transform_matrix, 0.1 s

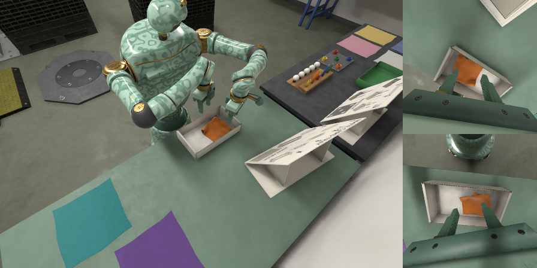R 399 23 166, 5 1 -100, -32 95 0, 52. L 533 80 178, -4 0 -100, 33 -94 -1, 52. Base. Camera 869 -365 818, -45 35 -82, 61 79 0
right matrix: -0.947 -0.319 0.046 0.399 -0.319 0.948 0.011 0.023 -0.047 -0.005 -0.999 0.166; gripper: 0.052
left matrix: 0.944 0.328 -0.042 0.533 0.328 -0.945 -0.001 0.080 -0.040 -0.012 -0.999 0.178; gripper: 0.052
base: 0.000 0.000 0.000

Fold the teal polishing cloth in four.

right matrix: -0.901 -0.433 0.036 0.397 -0.433 0.901 0.003 0.011 -0.034 -0.013 -0.999 0.163
left matrix: 0.899 0.437 -0.030 0.537 0.437 -0.900 -0.001 0.088 -0.027 -0.013 -1.000 0.180
